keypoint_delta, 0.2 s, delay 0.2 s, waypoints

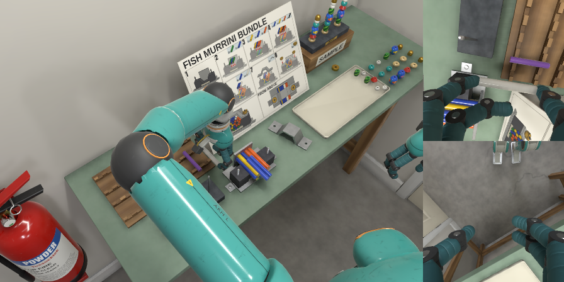R 471 767 449, 0 100 0, -99 0 -11, 50, tips 0 -34 146, 12 33 147, -12 33 147. L 11 837 528, -1 100 0, -72 -1 69, 55, tips 0 67 146, 12 -26 146, -12 15 123. Base. Camera 933, 0 82 57, 100 0 0

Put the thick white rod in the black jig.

R500500500504500500495500499t500500500i500500500m500500500 L594486491515500487492498508t500494501i500507499m500500500 B500500500
